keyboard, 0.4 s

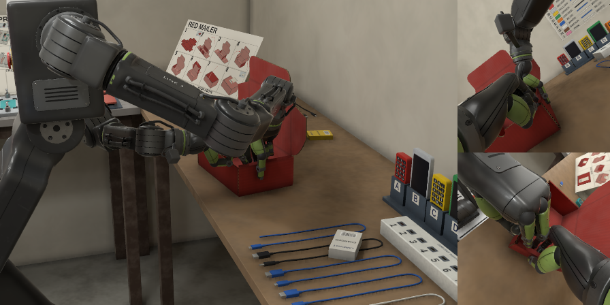R 65 624 1524, 8 97 -21, -39 22 89, 4, tips 13 37 122, 22 55 123, 0 58 123, -10 43 56, -22 42 51. L 26 589 1514, 67 72 17, -69 69 -19, 0, tips 21 -44 80, 16 -52 126, 6 -44 75, -10 -40 66, -22 -39 59. Base. Camera 1471, 0 35 94, 100 1 0

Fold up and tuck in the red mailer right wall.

R> i9 j4 x4 middle 0 -1 0 L> s1 index 0 2 -1
